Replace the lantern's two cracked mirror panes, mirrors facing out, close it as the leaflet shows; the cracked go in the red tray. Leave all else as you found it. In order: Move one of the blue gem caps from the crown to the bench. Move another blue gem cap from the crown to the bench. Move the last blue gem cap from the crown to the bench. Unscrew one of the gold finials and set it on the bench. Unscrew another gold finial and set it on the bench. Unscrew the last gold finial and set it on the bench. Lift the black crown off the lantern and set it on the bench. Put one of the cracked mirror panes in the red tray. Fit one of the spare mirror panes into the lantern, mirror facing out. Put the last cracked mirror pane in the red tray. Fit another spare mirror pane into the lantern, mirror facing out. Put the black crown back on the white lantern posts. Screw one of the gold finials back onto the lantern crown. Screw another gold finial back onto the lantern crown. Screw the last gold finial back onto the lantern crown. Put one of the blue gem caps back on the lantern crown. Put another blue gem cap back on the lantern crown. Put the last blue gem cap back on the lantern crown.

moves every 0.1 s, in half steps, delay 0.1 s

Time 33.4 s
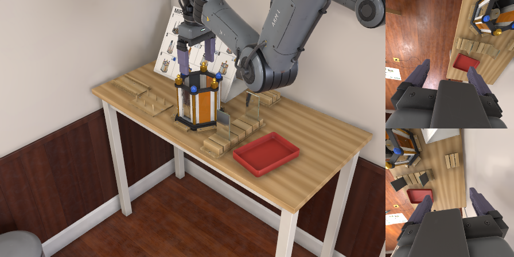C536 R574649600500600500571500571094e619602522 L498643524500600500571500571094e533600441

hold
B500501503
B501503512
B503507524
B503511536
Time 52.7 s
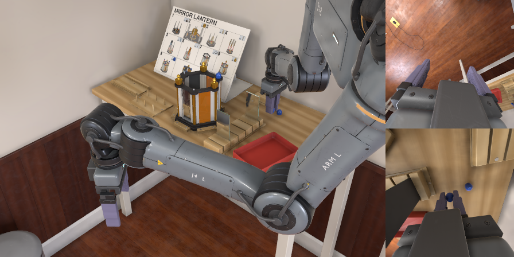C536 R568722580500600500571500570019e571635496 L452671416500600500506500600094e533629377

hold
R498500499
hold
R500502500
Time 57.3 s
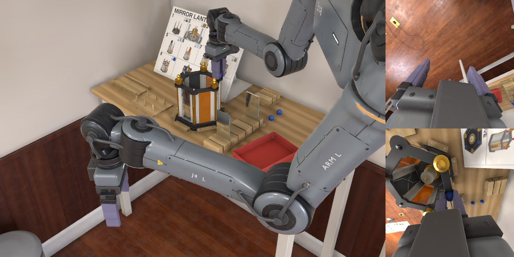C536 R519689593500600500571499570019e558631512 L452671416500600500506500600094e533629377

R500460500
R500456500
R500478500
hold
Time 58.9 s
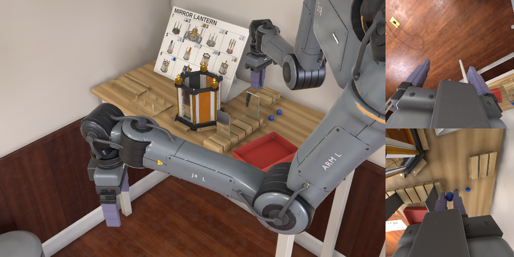C536 R556700587500600500571500570019e568635499 L452671416500600500506500600094e533629377

R595548485
R592552486
R579566488
R561576490
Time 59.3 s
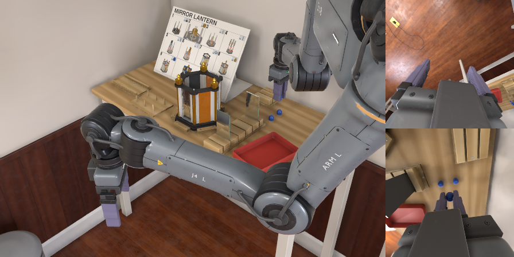C536 R577711584500600500571500570019e572635496 L452671416500600500506500600094e533629377

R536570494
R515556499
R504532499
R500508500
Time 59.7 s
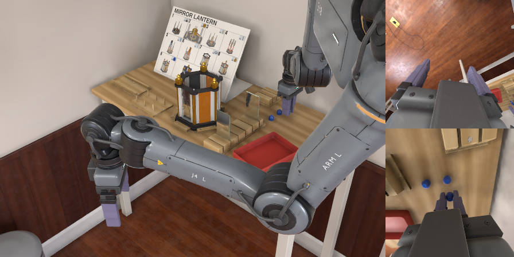C536 R584726583500600500571500570019e575634500 L452671416500600500506500600094e533629377

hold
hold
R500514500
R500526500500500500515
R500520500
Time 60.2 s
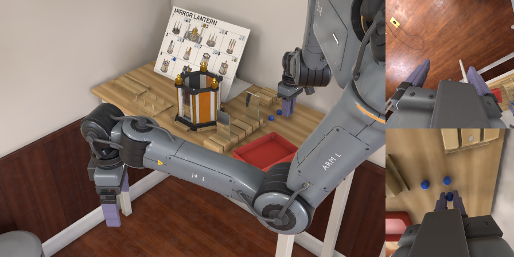C536 R584727583500600500571500570019e575634501 L452671416500600500506500600094e533629377

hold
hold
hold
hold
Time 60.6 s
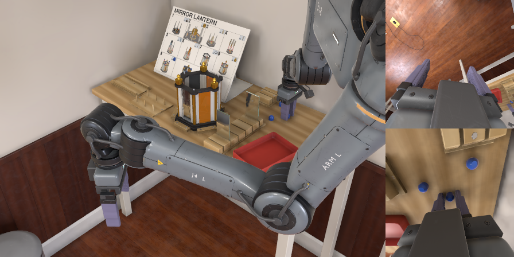C536 R584730583500600500571500570034e575634502 L452671416500600500506500600094e533629377

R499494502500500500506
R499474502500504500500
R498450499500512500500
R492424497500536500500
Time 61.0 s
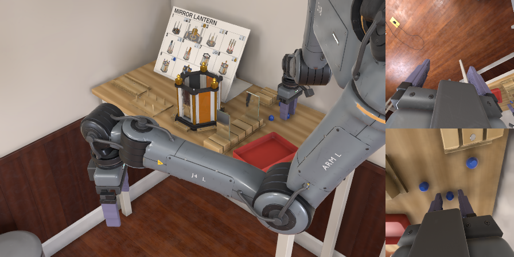C536 R584727583500600500572500569040e575634501 L452671416500600500506500600094e533629377

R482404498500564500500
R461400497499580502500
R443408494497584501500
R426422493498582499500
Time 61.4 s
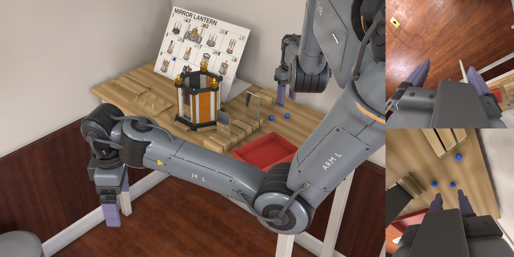C536 R579708583500600501594500534040e570635494 L452671416500600500506500600094e533629377

R414436490498580499500
R404452489500578500500
R396460488500574500500
R397464486497570501500
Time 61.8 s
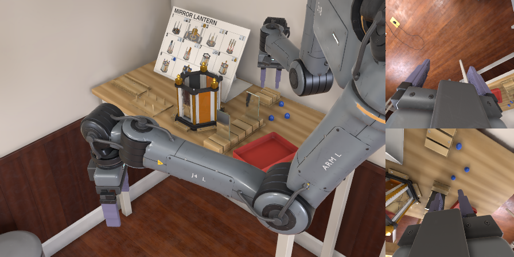C536 R561693581500600501596500473040e572635493 L452671416500600500506500600094e533629377

R397464486499570502500
R396464488500570500500e508492556
R396464488500568500500e500488566
R397464491499568502500e487486565
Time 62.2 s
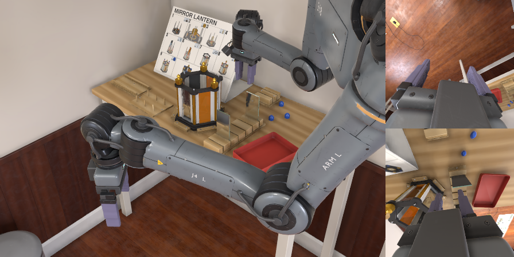C536 R538685577500600500569500427040e575634501 L452671416500600500506500600094e533629377

R402468490499568502500e476484561
R422480491497558501500
R447494494497546501500
R472500496500526500500
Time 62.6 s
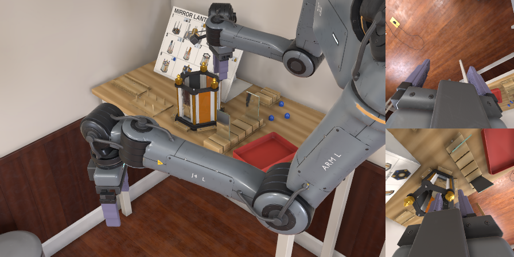C536 R517678575500600500526500403040e571631514 L452671416500600500506500600094e533629377

hold
hold
hold
R500514500
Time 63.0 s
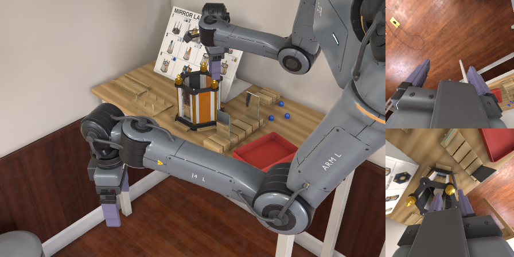C536 R514678575500600500514500401040e569630516 L452671416500600500506500600094e533629377

R500528500
R498534499
R498536499
R500534500
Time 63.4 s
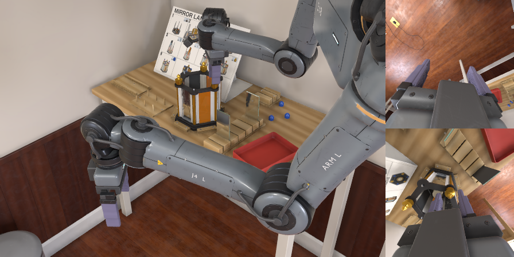C536 R514684575500600500515500401040e565631512 L452671416500600500506500600094e533629377

R501530498500500500460
R500518500
hold
hold
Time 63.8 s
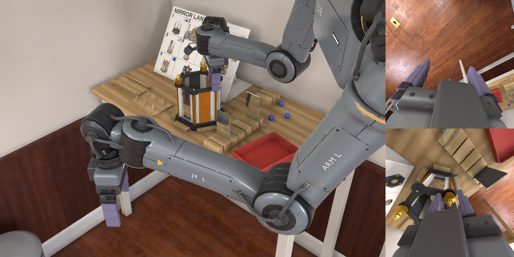C536 R514690575500600500515500401040e559632508 L452671416500600500506500600094e533629377

hold
hold
R500500500500492500500
R500500500500450500500
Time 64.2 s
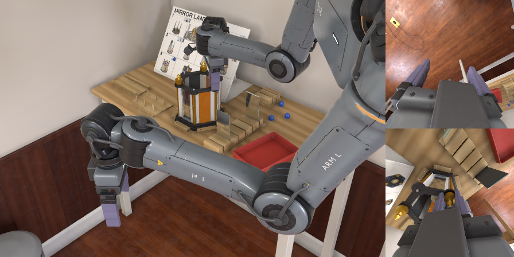C536 R514690575500600500515500401026e559632508 L452671416500600500506500600094e533629377

R500500500500406500500
R500500500500388500500
R500500500500384500500
R500500500500382500500
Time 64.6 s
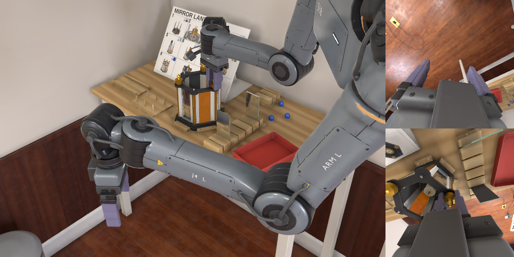C536 R514690575500600500567500426026e561633504 L452671416500600500506500600094e533629377

R500500500500384500500
R500500500500384500500
R500500500500384500500
R500500500500384500500
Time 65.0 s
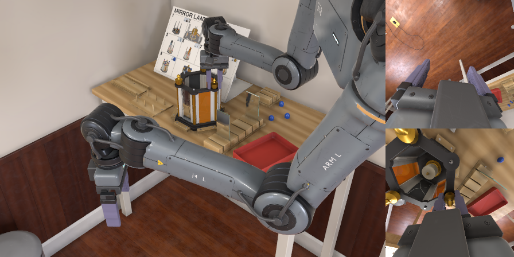C536 R514690575500600500600500507026e563634501 L452671416500600500506500600094e533629377

R500500500500384500500
R498500499500384500500
R498500499500384500500
R498500499500384500500
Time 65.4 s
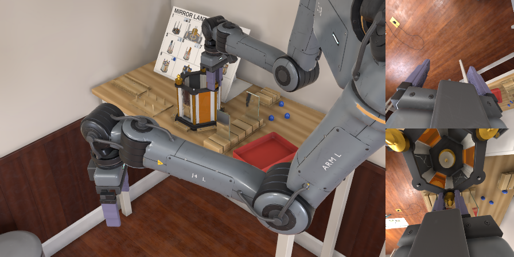C536 R514690575500600500557500582026e563634498 L452671416500600500506500600094e533629377

R498500499500384500500
R498500499500384500500
R498500499500384500500
R498500499500384500500
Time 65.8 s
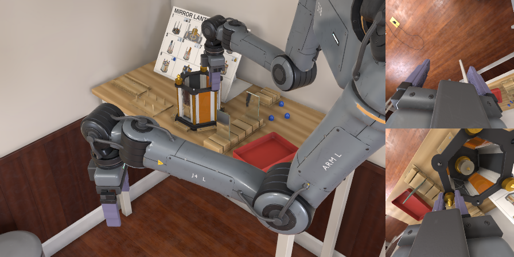C536 R514690575500600500472500596026e561634499 L452671416500600500506500600094e533629377

R498500499500384500500
R498500499500384500500
R498500499500392500511
R498500499500434500500
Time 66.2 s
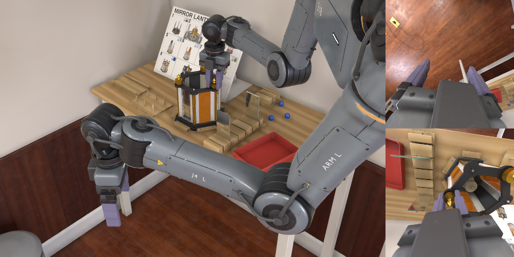C536 R514690575500600500407500538026e558633501 L452671416500600500506500600094e533629377

R500500500500478500500
hold
hold
hold
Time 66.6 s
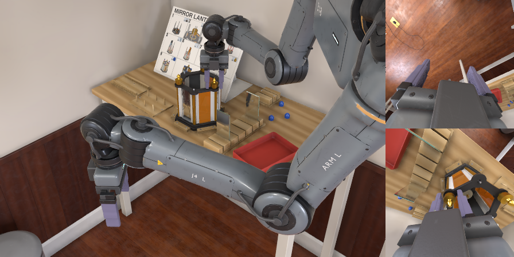C536 R514690575500600500400500508037e557633503 L452671416500600500506500600094e533629377

R500500500501508498500
R500500500500550500500
R500500500500594500500
R501500498500614500500
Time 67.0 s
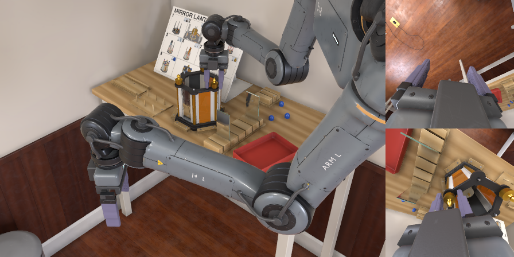C536 R514689575500600500403500525037e558633502 L452671416500600500506500600094e533629377

R501500498500616500500
R500500500500616500500
R500500500501616498500
R500500500501614498500
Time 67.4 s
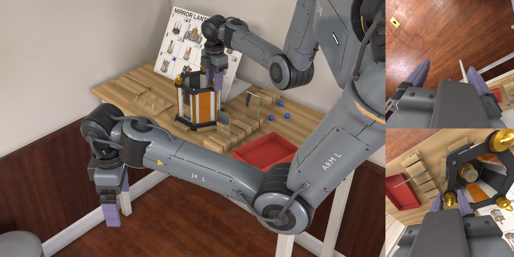C536 R514690575500600500458500591037e560634499 L452671416500600500506500600094e533629377

R500500500500616500500
R500500500500616500500
R500500500500616500500
R500500500500616500500
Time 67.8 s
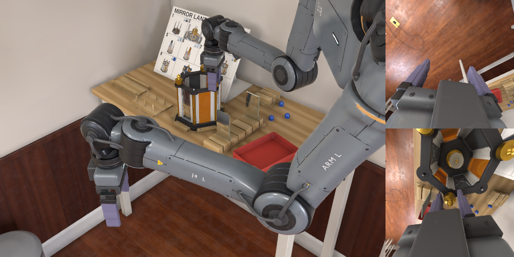C536 R514690575500600500544500590037e562634498 L452671416500600500506500600094e533629377

R500500500500614500500
R500500500501616498500
R499500502501616498500
R500500500500616500500
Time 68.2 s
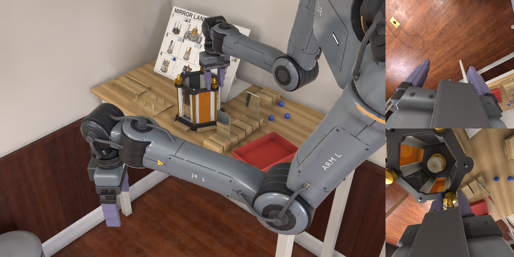C536 R514690575500600500598500521037e563634500 L452671416500600500506500600094e533629377

R500500500500616500500
R500500500500616500500
R500500500500616500500
R500498500500614500500
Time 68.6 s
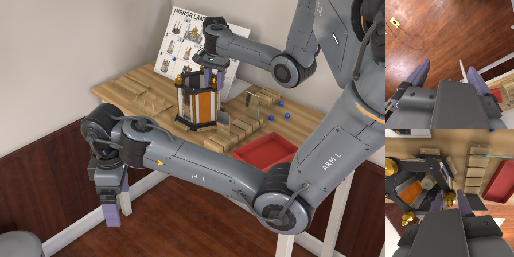C536 R514690575500600500578500437037e562634503 L452671416500600500506500600094e533629377

R499498502501606498463
R500500500501566498500
R500500500500522500500
hold
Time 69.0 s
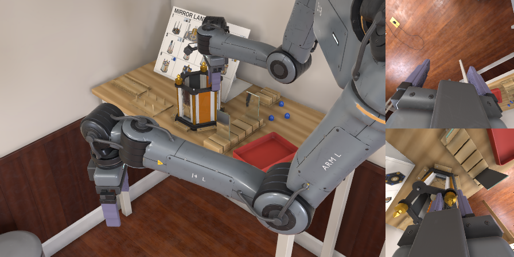C536 R514689575500600500516500401031e560632507 L452671416500600500506500600094e533629377

hold
hold
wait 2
R500502500500450500500
R500500500500400500500
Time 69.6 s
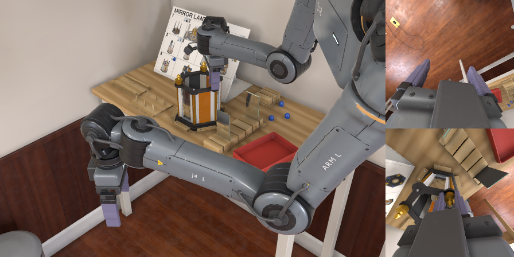C536 R514689575500600500515500401025e560632507 L452671416500600500506500600094e533629377

R500500500500384500500
R500502500500382500500
R500500500500382500500
R500500500500384500500
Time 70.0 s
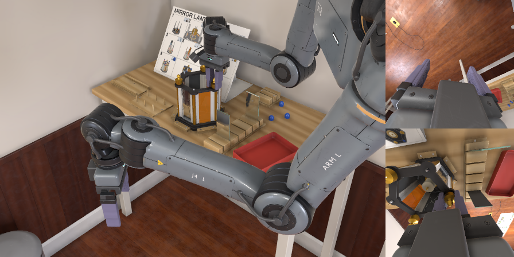C536 R514689575500600500582500443025e562634503 L452671416500600500506500600094e533629377

R500500500500384500500
R500500500500384500500
R499500502500384500500
R499500502500384500500
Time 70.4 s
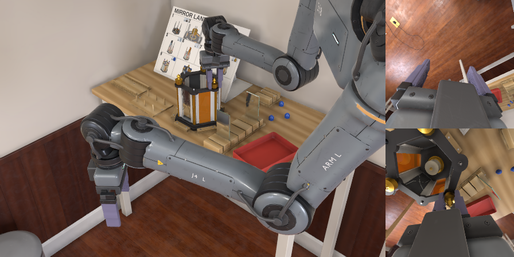C536 R514689575500600500596500529025e563634500 L452671416500600500506500600094e533629377

R499500502500384500500
R497500501500384500500
R497500501500384500500
R498500499500384500500
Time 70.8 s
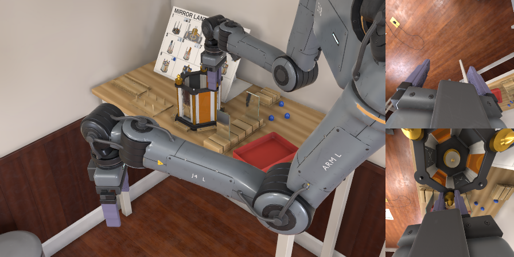C536 R514689575500600500537500593025e562634498 L452671416500600500506500600094e533629377

R498500499500384500500
R498500499500384500500
R498500499500384500500
R498500499500384500500
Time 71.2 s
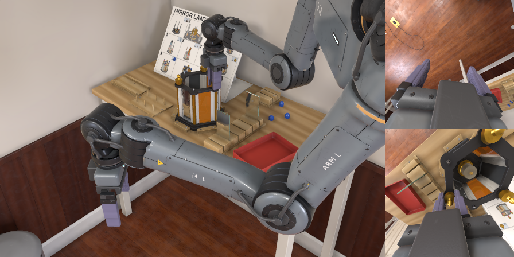C536 R514689575500600500451500587025e560634499 L452671416500600500506500600094e533629377

R498500499500384500500
R498500499500392500512
R498502499500434500500
R498502499500478500500
